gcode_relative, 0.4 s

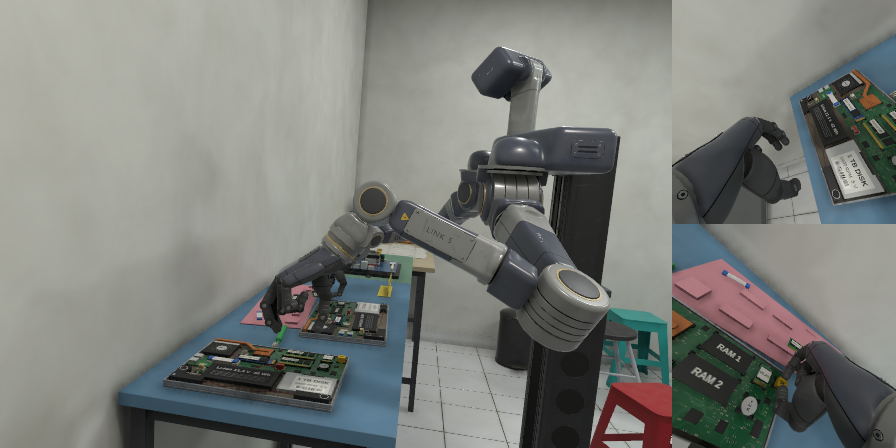R 500 -208 20, -1 0 -100, 100 4 -1, 3, tips 18 33 106, 18 58 108, 7 44 64, -10 41 58, -22 41 53. L 434 427 152, 0 0 -100, -98 -20 0, 52, tips 15 -13 124, 24 -80 125, 7 -80 125, -10 -40 66, -22 -39 60. Base. Camera 259 1136 404, 17 -98 -11, -98 -18 7

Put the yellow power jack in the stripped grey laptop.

T1 G91 G1 X0.1 Y0.6 Z-3.2 A0.0 B0.0 C0.0 S0.6
T2 G91 G1 X0.0 Y0.0 Z0.0 A0.0 B0.0 C0.0 S52.0
